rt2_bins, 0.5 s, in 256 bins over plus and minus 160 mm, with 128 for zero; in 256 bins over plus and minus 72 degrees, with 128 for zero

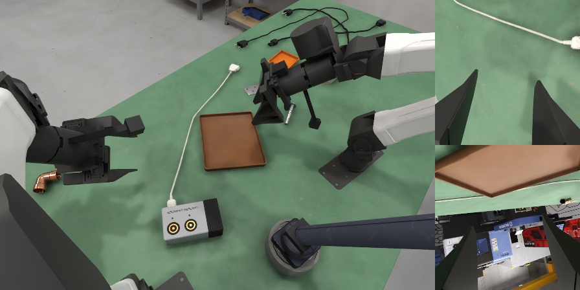R 280 -137 96, 54 59 -60, -73 69 3, 75. L 302 179 141, 20 -52 -83, -76 46 -46, 64. Camera -16 213 539, 48 -37 -80, -58 -81 3

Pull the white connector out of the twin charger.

0 102 191 117 118 136 146 0 94 113 110 156 124 82 133
